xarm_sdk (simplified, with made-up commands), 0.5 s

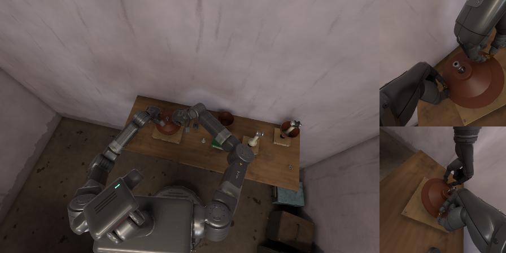R 521 -40 915, 0 0 -100, 28 96 0, 3, tips 13 33 124, 16 59 125, 6 43 73, -10 40 65, -21 39 58. L 545 93 915, 0 1 -100, -97 24 1, 6, tips 15 -32 124, 15 -62 126, 6 -44 74, -10 -40 66, -21 -39 60. Base. Camera 17 -142 1988, 42 3 -91, 6 -100 -1
right.set_servo_cartesian([520.9, -39.7, 914.9, 179.9, -0.1, 163.5])
right.set_gripper_position(27)
right.move_thumb(13.3, 33.2, 123.6)
right.move_index(15.8, 59.1, 124.7)
right.move_middle(6.4, 43.4, 72.6)
right.move_ring(-9.7, 40.0, 64.5)
right.move_little(-21.3, 39.2, 58.1)
left.set_servo_cartesian([544.7, 92.9, 915.0, 179.7, 0.3, -104.0])
left.set_gripper_position(49)
left.move_thumb(15.3, -32.2, 124.1)
left.move_index(15.3, -61.6, 125.7)
left.move_middle(6.3, -43.9, 74.1)
left.move_ring(-10.4, -40.1, 66.0)
left.move_little(-20.9, -39.3, 59.6)
base.move(0.0, 0.0, 0.0)

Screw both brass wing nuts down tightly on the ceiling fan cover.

right.set_servo_cartesian([520.4, -38.9, 915.0, 180.0, 0.0, 127.0])
right.set_gripper_position(0)
right.move_thumb(15.7, 41.1, 121.5)
right.move_index(16.8, 50.4, 122.7)
right.move_middle(6.4, 43.5, 66.8)
right.move_ring(-9.6, 39.9, 58.7)
right.move_little(-20.8, 40.0, 53.5)
left.set_servo_cartesian([545.1, 94.6, 914.8, 179.7, 0.0, -141.7])
left.set_gripper_position(0)
left.move_thumb(15.8, -41.2, 121.4)
left.move_index(17.1, -50.1, 122.6)
left.move_middle(6.3, -43.2, 71.1)
left.move_ring(-9.5, -40.0, 62.8)
left.move_little(-20.2, -38.6, 56.5)
